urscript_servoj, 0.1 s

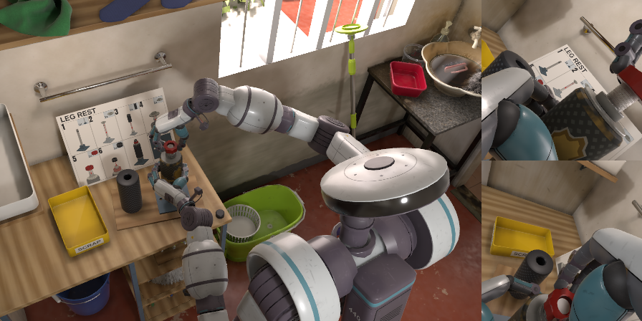R joints 78 16 -60 88 64 -74 3, 723 150 1119, 0 0 -100, 51 86 0, 38, tips 21 28 153, 31 85 154, 5 86 154. L joints 14 12 -14 110 -30 -34 125, 731 148 989, 83 -54 -16, -55 -84 -1, 68, tips 31 -11 153, 31 -99 154, 6 -100 154. Torso joints 549. Base. Camera -284 594 2348, 52 -39 -76, -52 -85 8
servoj([1.3680, 0.2794, -1.0453, 1.5431, 1.1188, -1.2890, 0.0460]) # right
rq_move(174) # right
set_thumb([0.021, 0.028, 0.153]) # right
set_index([0.031, 0.085, 0.154]) # right
set_middle([0.005, 0.086, 0.154]) # right
servoj([0.2380, 0.2101, -0.2524, 1.9194, -0.5215, -0.5940, 2.1767]) # left
rq_move(109) # left
set_thumb([0.031, -0.011, 0.153]) # left
set_index([0.031, -0.099, 0.154]) # left
set_middle([0.006, -0.100, 0.154]) # left
set_torso([0.549])
set_base([0.000, 0.000, 0.0000])

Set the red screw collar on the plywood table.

servoj([1.3888, 0.2745, -1.0352, 1.5395, 1.1307, -1.3075, 0.0482]) # right
rq_move(205) # right
set_thumb([0.025, 0.064, 0.141]) # right
set_index([0.030, 0.061, 0.146]) # right
set_middle([0.006, 0.073, 0.150]) # right
servoj([0.2371, 0.2112, -0.2532, 1.9101, -0.5160, -0.5968, 2.1769]) # left
rq_move(141) # left
set_thumb([0.025, -0.049, 0.146]) # left
set_index([0.029, -0.073, 0.150]) # left
set_middle([0.006, -0.087, 0.151]) # left
set_torso([0.548])
